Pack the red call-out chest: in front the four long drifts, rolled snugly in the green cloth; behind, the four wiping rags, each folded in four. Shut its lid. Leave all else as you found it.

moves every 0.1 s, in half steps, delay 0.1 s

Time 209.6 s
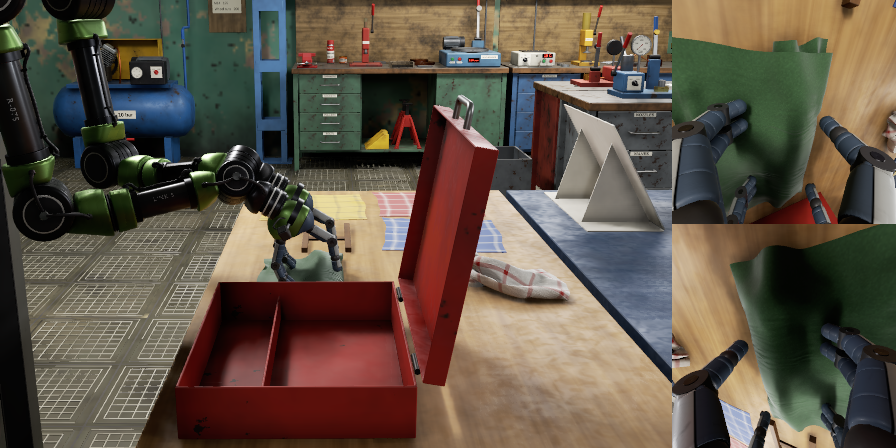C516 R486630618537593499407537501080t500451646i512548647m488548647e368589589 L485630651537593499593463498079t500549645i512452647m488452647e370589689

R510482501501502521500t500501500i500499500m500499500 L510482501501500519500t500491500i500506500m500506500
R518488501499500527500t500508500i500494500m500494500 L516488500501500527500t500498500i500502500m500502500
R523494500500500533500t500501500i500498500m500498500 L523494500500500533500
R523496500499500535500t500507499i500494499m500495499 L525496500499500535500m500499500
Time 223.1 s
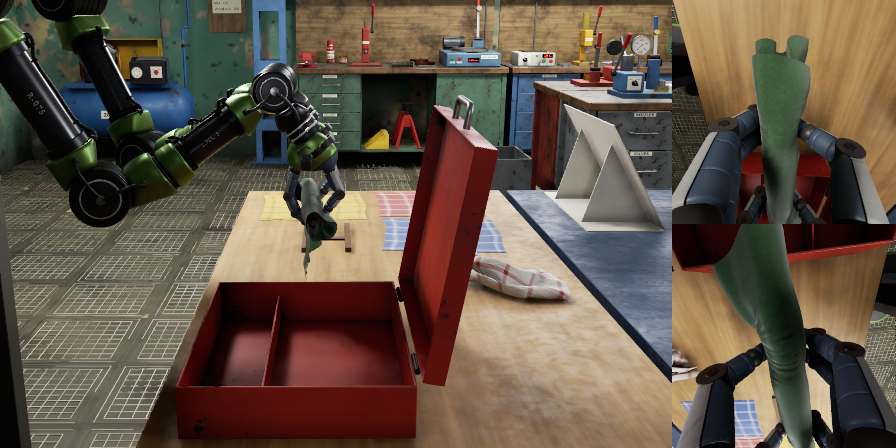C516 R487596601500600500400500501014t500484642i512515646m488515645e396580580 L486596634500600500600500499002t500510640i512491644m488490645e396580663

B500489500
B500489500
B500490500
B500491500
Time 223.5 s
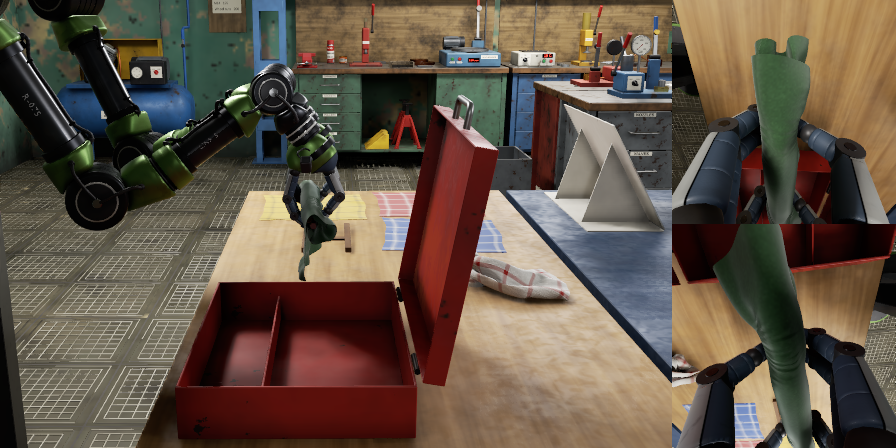C516 R487596597500600500400500501014t500484642i512515646m488515645e396580576 L486596630500600500600500499002t500510640i512491644m488490645e396580658

B500491500
B500491500
B500492500
B500493500
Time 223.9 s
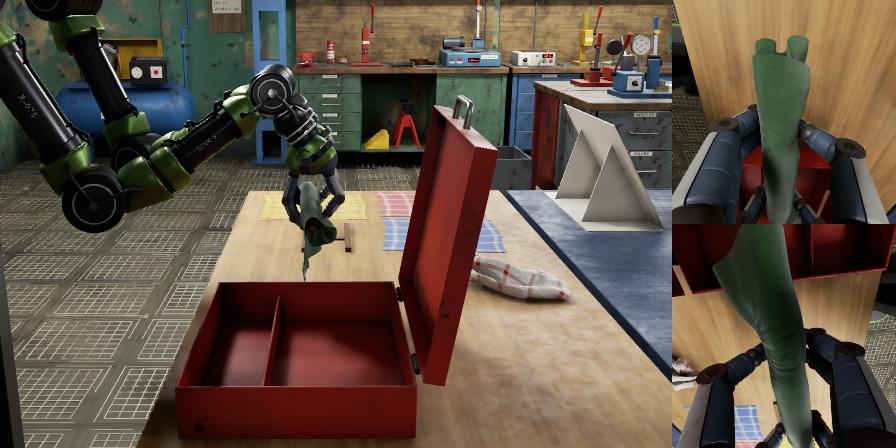C516 R487596593500600500400500501014t500484642i512515646m488515645e396580572 L486596626500600500600500499002t500510640i512491644m488490645e396580655

B500494500
B500494500
B500495500
B500496500
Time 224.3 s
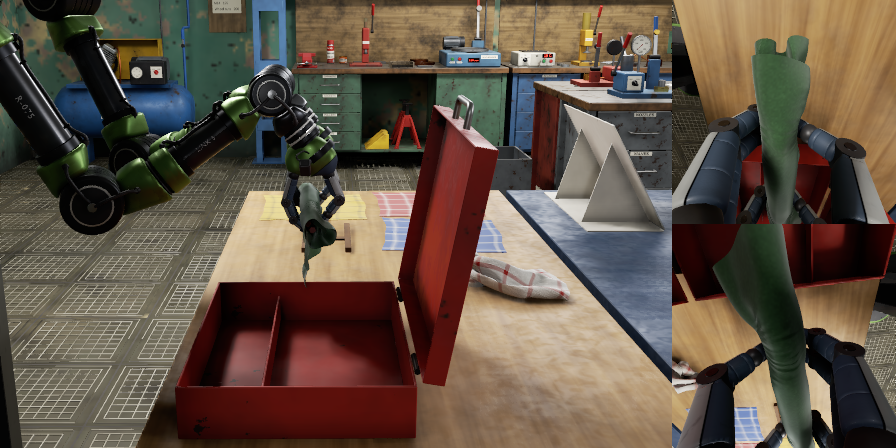C516 R487596590500600500400500501014t500484642i512515646m488515645e396580569 L486596623500600500600500499002t500510640i512491644m488490645e396580652

B500497500
hold
hold
hold
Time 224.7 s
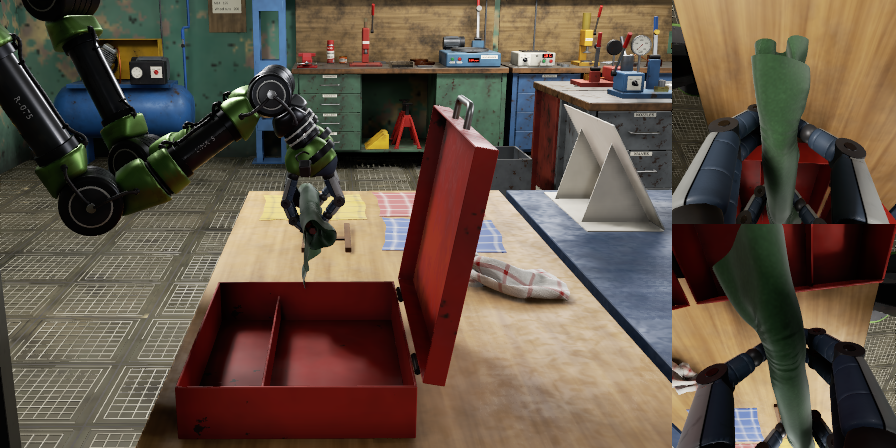C516 R487596589500600501400500501014t500484642i512515646m488515645e396580568 L486596622500600500600500499002t500510640i512491644m488490645e396580651

B500499500
B500498500
B500497500
B500496500
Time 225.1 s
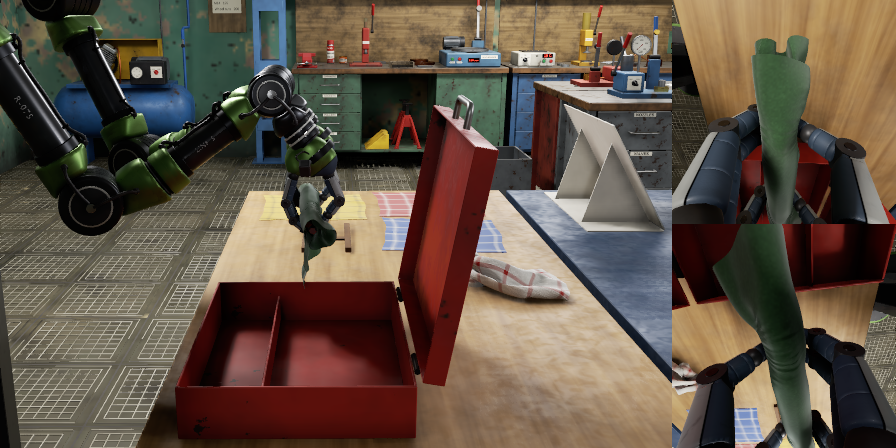C516 R487596589500600500400500501014t500484642i512515646m488515645e396580567 L486596622500600500600500499002t500510640i512491644m488490645e396580650

B500496500
B500495500
B500494500
B500493500
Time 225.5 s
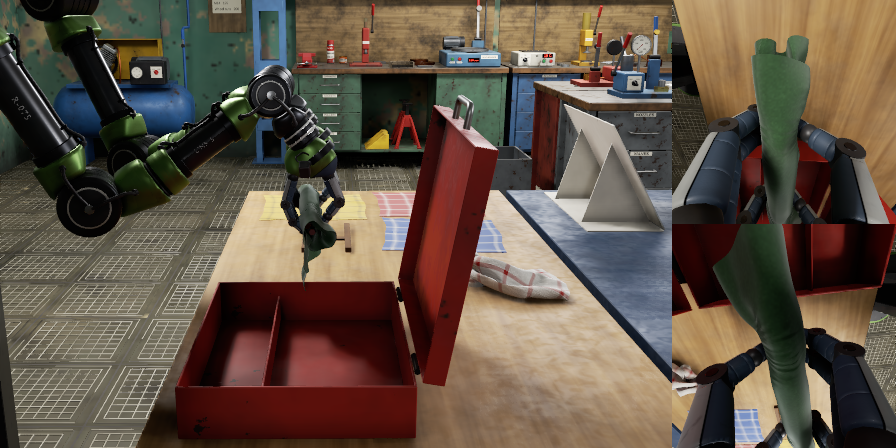C516 R487596587500600500400500501014t500484642i512515646m488515645e396580566 L486596620500600500600500499002t500510640i512491644m488490645e396580649

B500493500
B500492500
B500491500
B500490500
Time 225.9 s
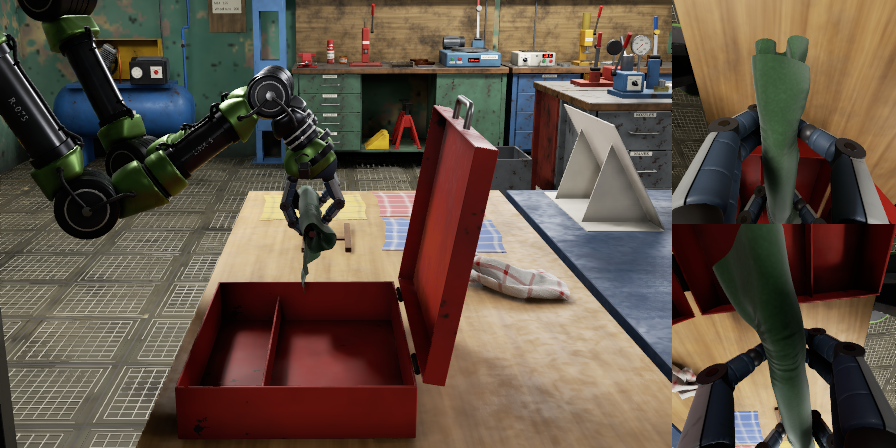C516 R487596584500600500400500501014t500484642i512515646m488515645e396580563 L486596617500600500600500499002t500510640i512491644m488490645e396580646

B500490500
B500490500
B500490500
B500489500
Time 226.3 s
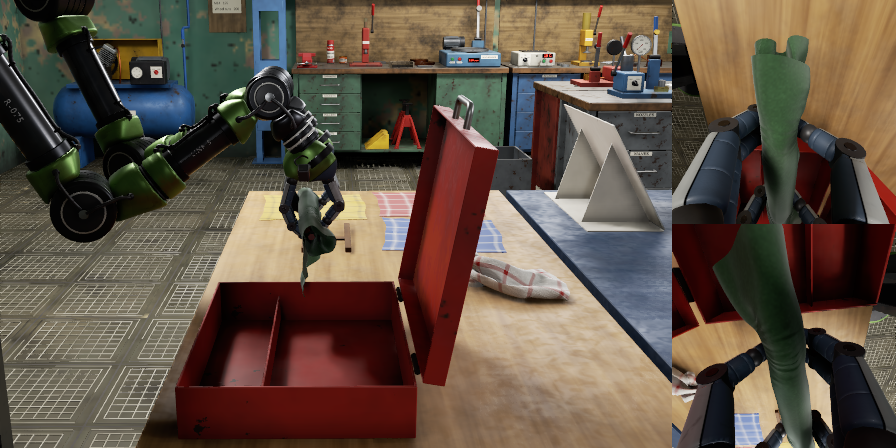C516 R487596580500600501400500501014t500484642i512515646m488515645e396580558 L485596612500600500600500499002t500510640i512491644m488490645e396580641

B500489500
B500489500
B500489500
B500488500
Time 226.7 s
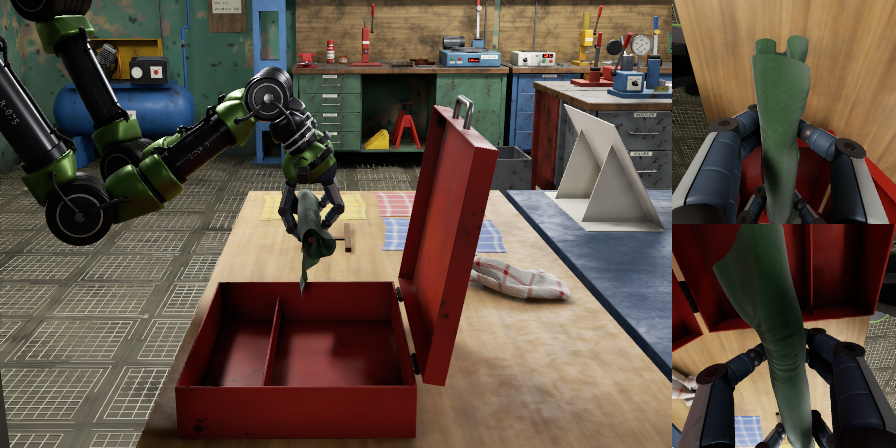C516 R487596575500600500400500501014t500484642i512515646m488515645e395580554 L485596608500600500600500499002t500510640i512491644m488490645e396580637

B500489500
B500489500
B500489500
B500489500
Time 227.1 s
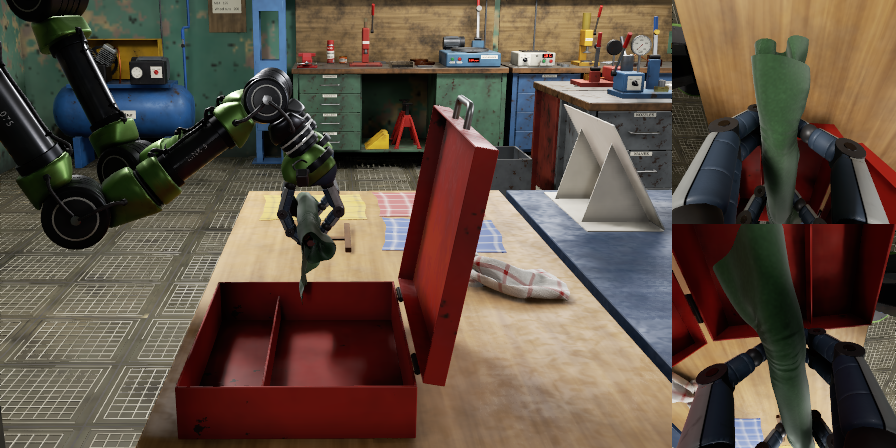C516 R487596570500600500400500501014t500484642i512515646m488515645e395580549 L485596603500600500600500499002t500510640i512491644m488490645e396580632

B500490500
B500490500
B500491500
B500491500
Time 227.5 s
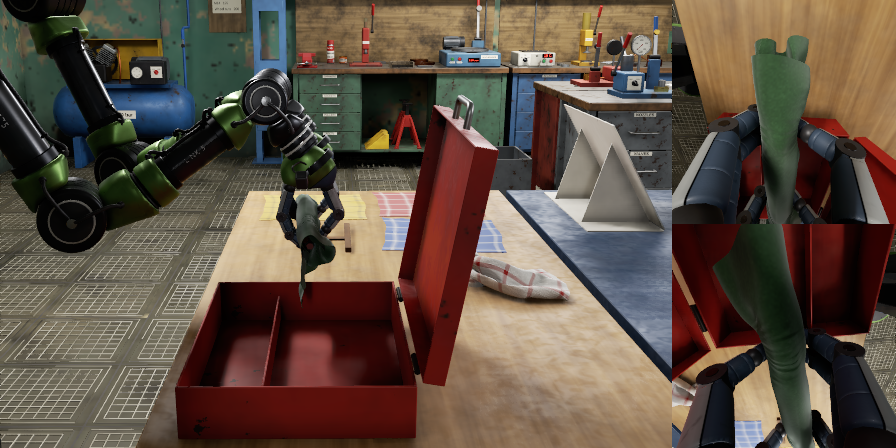C516 R487596566500600500400500501014t500484642i512515646m488515645e395580545 L485596599500600500600500499002t500510640i512491644m488490645e396580628

B500492500
B500493500
B500494500
B500494500
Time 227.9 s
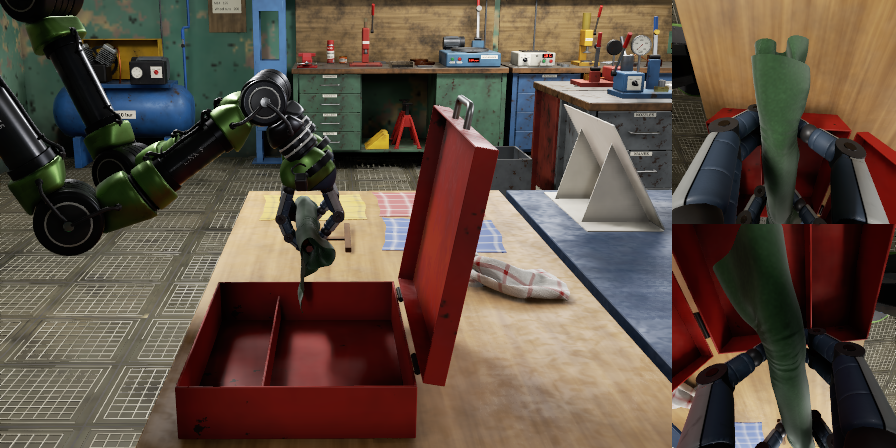C516 R487596563500600501400500501014t500484642i512515646m488515645e395580541 L485596596500600500600500499002t500510640i512491644m488490645e396580624

B500494500
B500496500
B500497500
B500498500
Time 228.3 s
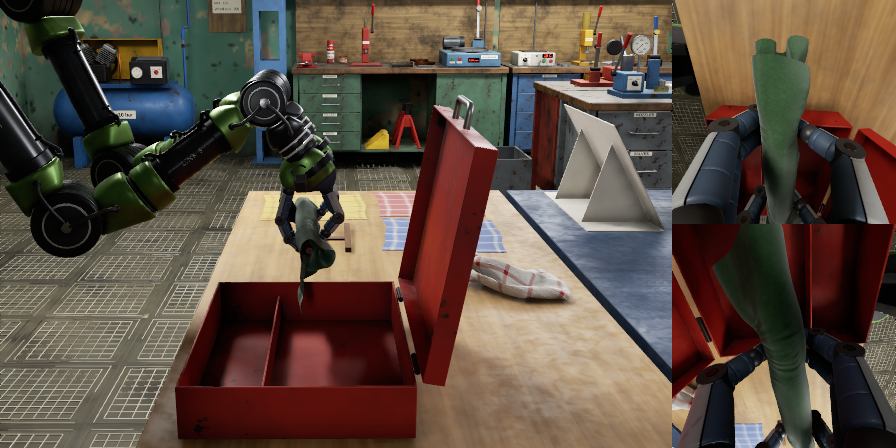C516 R487596561500600501400500501014t500484642i512515646m488515645e395580539 L485596594500600500600500499002t500510640i512491644m488490645e396580622

B500498500
hold
hold
B500499500
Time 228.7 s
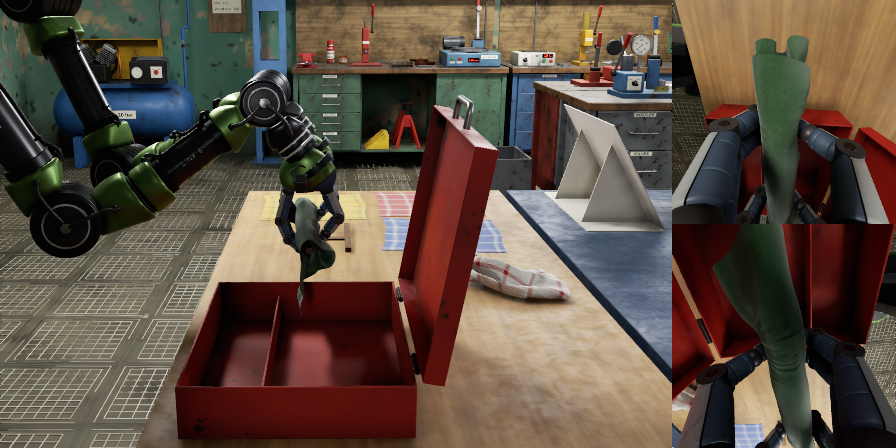C516 R487596560500600500400500501014t500484642i512515646m488515645e395580538 L485596593500600500600500499002t500510640i512491644m488490645e396580621

B500498500
B500497500
B500496500
B500495500
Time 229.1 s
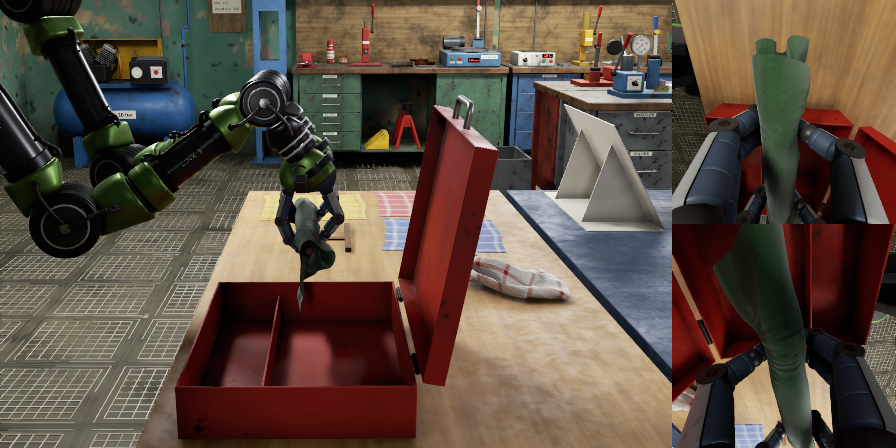C516 R487596560500600500400500501014t500484642i512515646m488515645e395580538 L485596592500600500600500499002t500510640i512491644m488490645e396580621

B500494500
B500494500
B500493500
B500492500
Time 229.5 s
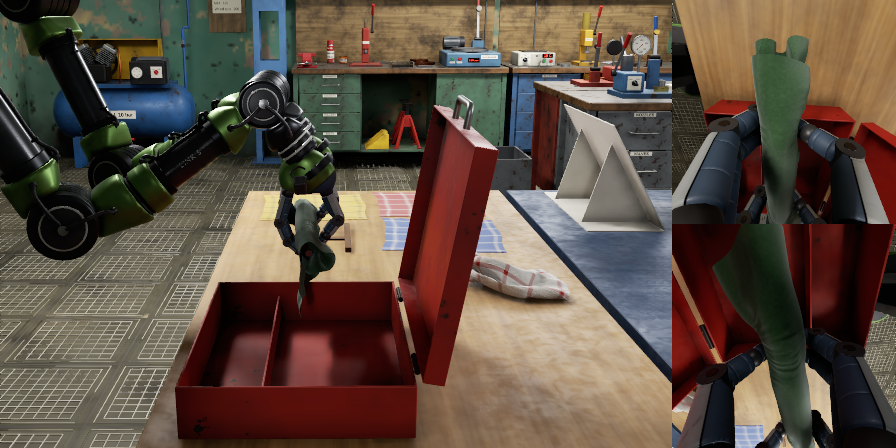C516 R486596557500600500400500501014t500484642i512515646m488515645e395580536 L485596590500600500600500499002t500510640i512491644m488490645e396580619

B500491500
B500491500
B500491500
B500490500
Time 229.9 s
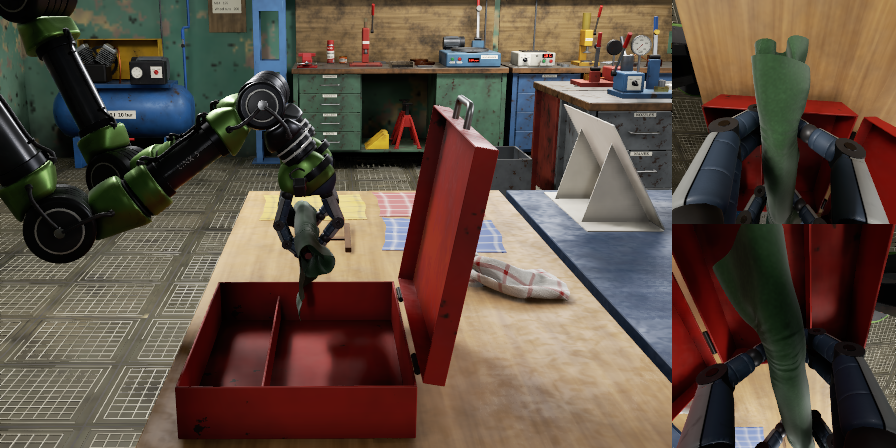C516 R486596553500600500400500501014t500484642i512515646m488515645e395580532 L485596586500600500600500499002t500510640i512491644m488490645e396580615

B500489500
B500489500
B500489500
B500489500
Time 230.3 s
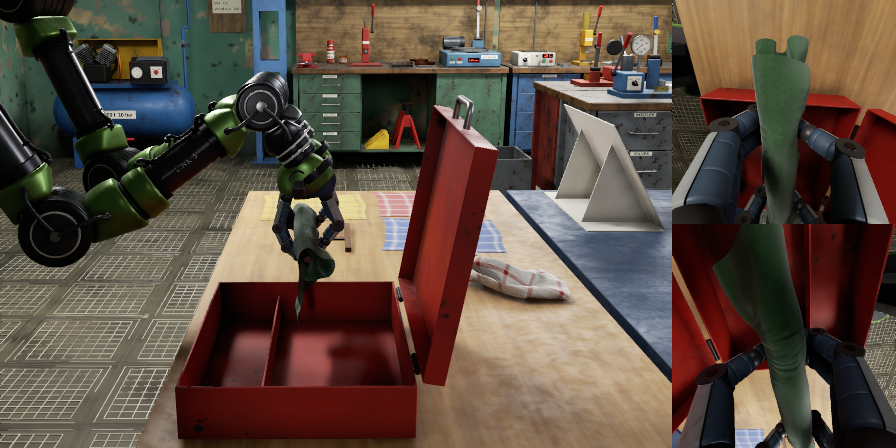C516 R486596549500600500400500501014t500484642i512515646m488515645e395580528 L485596582500600500600500499002t500510640i512491644m488490645e396580611

B500489500
B500489500
B500489500
B500489500
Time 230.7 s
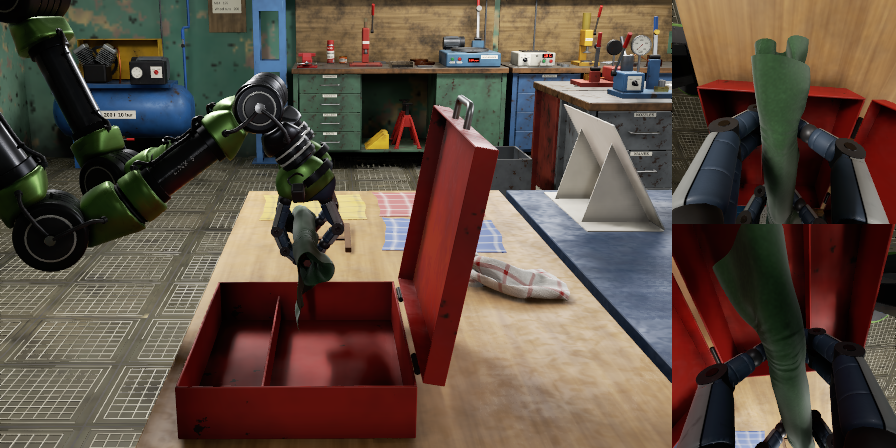C516 R486596544500600500400500501014t500484642i512515646m488515645e395580523 L485596577500600500600500499002t500510640i512491644m488490645e396580606

B500489500
B500489500
B500489500
B500490500
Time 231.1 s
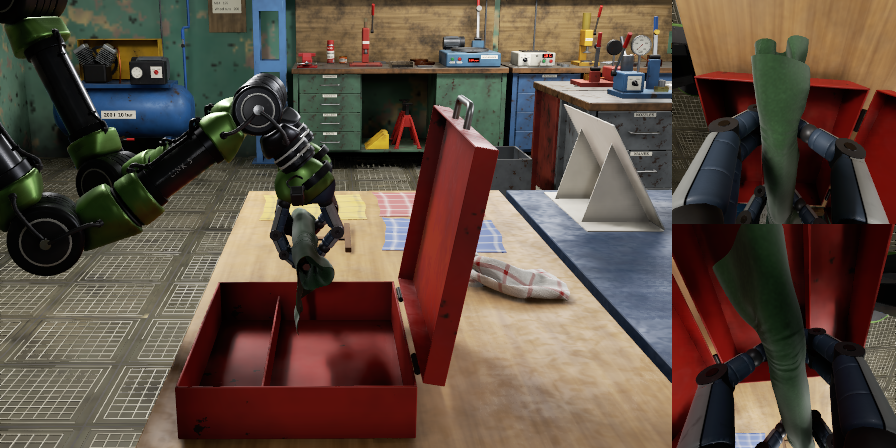C516 R486596540500600500400500501014t500484642i512515646m488515645e395580518 L485596572500600500600500499002t500510640i512491644m488490645e396580601

B500491500
B500491500
B500491500
B500492500
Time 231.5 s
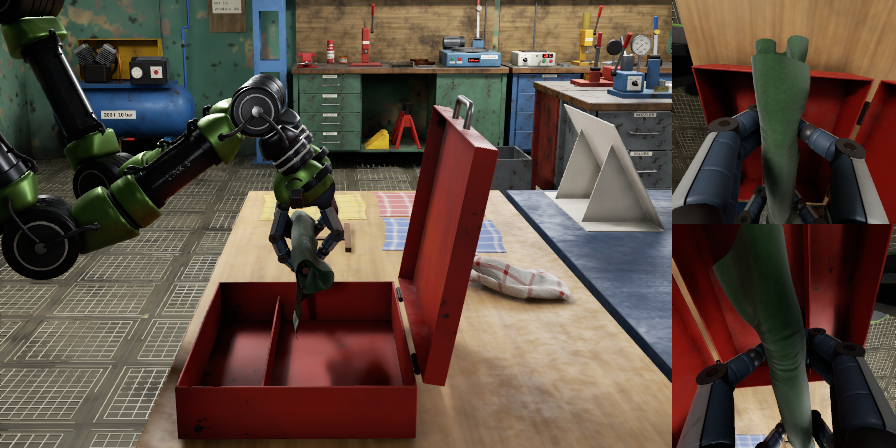C516 R486596536500600500400500501014t500484642i512515646m488515645e395580514 L485596569500600500600500499002t500510640i512491644m488490645e396580597

B500493500
B500494500
B500495500
B500495500
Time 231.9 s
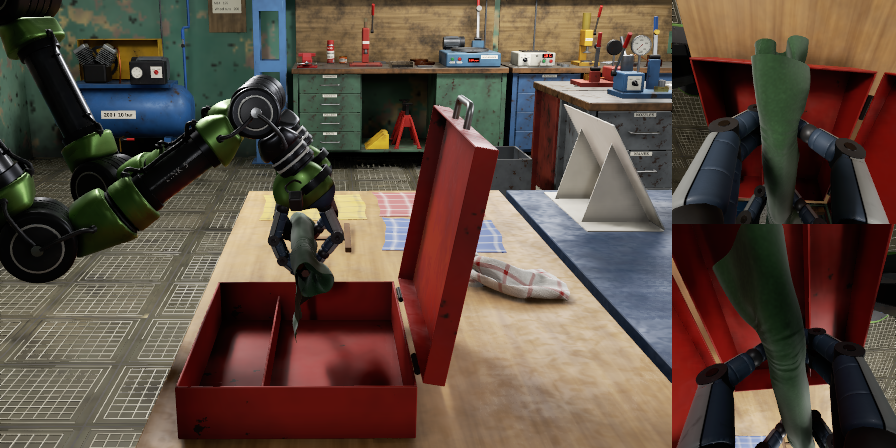C516 R486596533500600501400500501014t500484642i512515646m488515645e395580511 L485596566500600500600500499002t500510640i512491644m488490645e396580594

B500496500
B500497500
hold
B500499500
